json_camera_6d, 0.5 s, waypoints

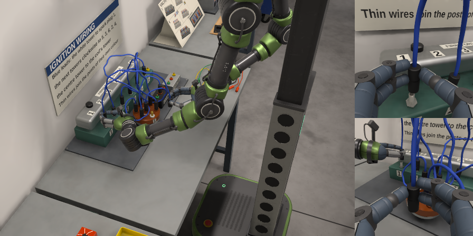R -24 -81 1923, -98 16 9, -7 -78 63, 10, tips 0 -15 144, 12 12 146, -12 12 145. L -305 -14 1888, -76 -28 58, 63 -48 60, 11, tips 0 15 145, 12 -14 146, -12 -13 146. Base. Camera 1420, 0 -73 -68
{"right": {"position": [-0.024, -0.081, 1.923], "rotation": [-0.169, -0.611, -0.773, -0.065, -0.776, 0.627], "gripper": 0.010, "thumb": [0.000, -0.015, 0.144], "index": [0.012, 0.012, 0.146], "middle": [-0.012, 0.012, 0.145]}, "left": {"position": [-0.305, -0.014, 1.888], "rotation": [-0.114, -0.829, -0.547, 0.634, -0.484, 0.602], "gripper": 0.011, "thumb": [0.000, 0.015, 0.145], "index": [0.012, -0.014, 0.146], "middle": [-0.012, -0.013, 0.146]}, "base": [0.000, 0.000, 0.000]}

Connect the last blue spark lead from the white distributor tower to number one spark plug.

{"right": {"position": [-0.024, -0.081, 1.923], "rotation": [-0.168, -0.611, -0.773, -0.065, -0.776, 0.627], "gripper": 0.000, "thumb": [0.000, 0.000, 0.138], "index": [0.012, -0.004, 0.139], "middle": [-0.012, -0.003, 0.138]}, "left": {"position": [-0.306, -0.005, 1.894], "rotation": [-0.113, -0.829, -0.547, 0.634, -0.484, 0.602], "gripper": 0.000, "thumb": [0.000, -0.003, 0.137], "index": [0.012, 0.003, 0.139], "middle": [-0.012, 0.005, 0.138]}, "base": [0.000, 0.000, 0.000]}
